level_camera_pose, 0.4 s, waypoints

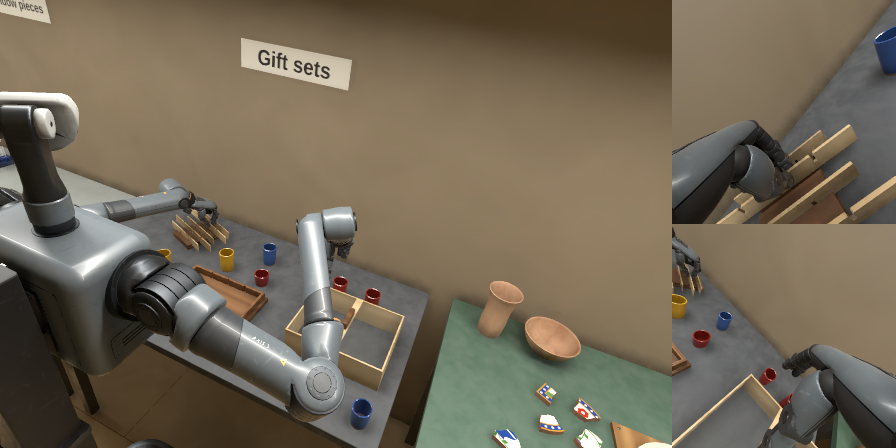R 66 647 828, -1 100 -1, 20 1 98, 96, tips 17 -13 122, 29 106 123, 6 107 125, -13 41 67. L -404 862 1280, 8 99 10, -70 13 -70, 0, tips 16 -40 123, 24 -54 125, 6 -55 124, -13 -40 61. Base. Camera 1737, 6 53 85, 99 -12 0
R516662457499600499520501598096t500500500i500500500m500500500r500500500 L399715570508599510430513430000t500500500i500500500m500500500r500500500 B500500500

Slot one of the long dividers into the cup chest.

Rr500500501 L401698564508599509429512430000t506466481i498520491m500516491r500499496
